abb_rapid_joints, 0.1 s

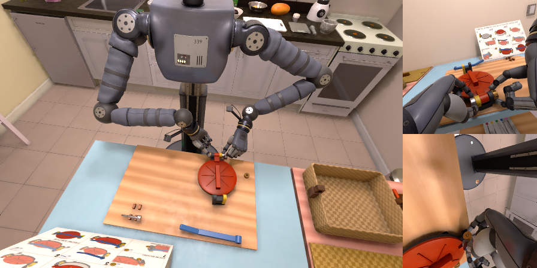R joints 39 21 -84 115 43 -66 -122, 327 101 43, 51 67 -54, -70 -4 -71, 10, tips 14 29 124, 16 65 125, 7 43 69, -10 40 61, -21 39 55. L joints 11 71 -80 130 -52 -44 134, 327 174 46, 28 -48 -83, -95 -5 -30, 10, tips 17 -29 124, 18 -65 126, 6 -43 69, -10 -40 62, -21 -39 56. Torso joints 814. Camera 811 55 770, -64 1 -77, -5 100 5
T_ROB_R: MoveAbsJ [39.1,20.6,-84.3,114.5,42.6,-65.8,-121.7], vmax, fine, tool0;
T_ROB_R: g_MoveTo 10.1;
T_ROB_R: Set_thumb [14.4,28.9,124.1];
T_ROB_R: Set_index [15.6,64.9,125.0];
T_ROB_R: Set_middle [6.6,43.1,68.8];
T_ROB_R: Set_ring [-10.0,40.3,61.2];
T_ROB_R: Set_little [-21.4,39.4,55.3];
T_ROB_L: MoveAbsJ [10.8,70.8,-79.5,129.9,-52.4,-44.4,134.2], vmax, fine, tool0;
T_ROB_L: g_MoveTo 9.9;
T_ROB_L: Set_thumb [16.6,-29.5,124.5];
T_ROB_L: Set_index [18.4,-65.3,125.7];
T_ROB_L: Set_middle [6.3,-43.5,69.3];
T_ROB_L: Set_ring [-9.8,-40.1,61.6];
T_ROB_L: Set_little [-21.1,-39.2,55.8];
Set_torso [814.3];

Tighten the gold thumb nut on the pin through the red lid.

T_ROB_R: MoveAbsJ [35.1,21.3,-90.4,117.8,17.5,-64.5,-117.0], vmax, fine, tool0;
T_ROB_R: g_MoveTo 6.6;
T_ROB_R: Set_thumb [15.0,31.4,124.0];
T_ROB_R: Set_index [15.5,63.2,124.9];
T_ROB_R: Set_middle [6.5,43.6,73.9];
T_ROB_R: Set_ring [-10.2,39.8,65.9];
T_ROB_R: Set_little [-21.0,38.8,59.6];
T_ROB_L: MoveAbsJ [24.6,73.1,-85.8,132.6,-24.7,-39.5,123.4], vmax, fine, tool0;
T_ROB_L: g_MoveTo 5.4;
T_ROB_L: Set_thumb [15.3,-32.7,124.4];
T_ROB_L: Set_index [15.4,-62.6,125.4];
T_ROB_L: Set_middle [5.8,-44.0,74.8];
T_ROB_L: Set_ring [-9.9,-39.8,65.7];
T_ROB_L: Set_little [-20.8,-38.7,60.0];
